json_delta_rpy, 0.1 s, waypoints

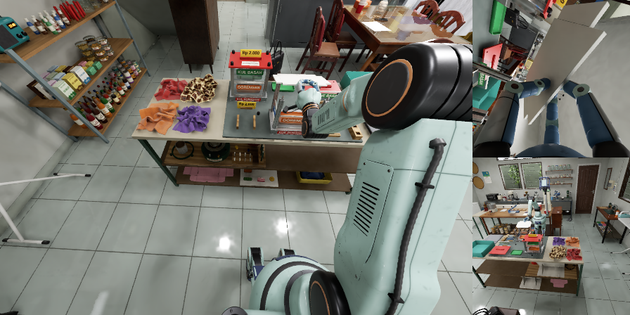R 692 -45 1116, 100 -1 5, -5 1 100, 0, tips 0 -9 143, 4 5 146, -5 5 146. Base. Camera 43 213 1507, 55 3 -84, 5 -100 0

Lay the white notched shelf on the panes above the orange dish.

{"arm": {"position": {"x": 3.9, "y": -18.4, "z": -11.0}, "rotation": {"roll": 0.1, "pitch": -2.6, "yaw": 0.0}, "grip": 0.33, "thumb": {"thumb_x": 0.0, "thumb_y": 28.5, "thumb_z": -20.6}, "index": {"index_x": -35.3, "index_y": -23.2, "index_z": -41.4}, "middle": {"middle_x": 36.3, "middle_y": -23.6, "middle_z": -43.3}}, "base": {"forward": -0.5, "left": 0.2, "turn_left": 0.0}}
